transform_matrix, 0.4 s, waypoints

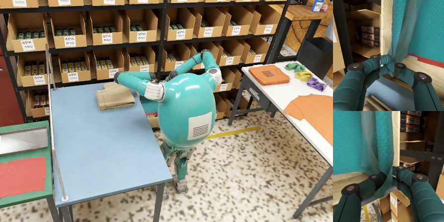R 506 -131 808, 53 -4 -85, 84 -10 53, 0, tips 0 -10 142, 12 2 144, -12 5 145. L 529 57 827, 54 -8 -84, -83 12 -54, 0, tips 0 6 143, 12 -3 144, -12 -5 145. Base. Camera -1260 919 2279, 65 -40 -65, -45 -89 10
right matrix: 0.112 0.839 0.532 0.506 0.994 -0.105 -0.045 -0.131 0.018 0.534 -0.845 0.808; gripper: 0.000; thumb: 0.000 -0.010 0.142; index: 0.012 0.002 0.144; middle: -0.012 0.005 0.145
left matrix: -0.145 -0.831 0.537 0.529 -0.989 0.119 -0.084 0.057 0.006 -0.544 -0.839 0.827; gripper: 0.000; thumb: 0.000 0.006 0.143; index: 0.012 -0.003 0.144; middle: -0.012 -0.005 0.145
base: 0.000 0.000 0.000

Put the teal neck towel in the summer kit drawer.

right matrix: 0.106 0.740 0.664 0.416 0.994 -0.090 -0.058 -0.113 0.017 0.666 -0.746 0.723; thumb: 0.000 0.008 0.133; index: 0.012 -0.013 0.136; middle: -0.012 -0.012 0.136
left matrix: -0.154 -0.733 0.663 0.427 -0.988 0.112 -0.106 0.074 0.003 -0.671 -0.741 0.728; thumb: 0.000 -0.014 0.131; index: 0.012 0.011 0.137; middle: -0.012 0.011 0.137
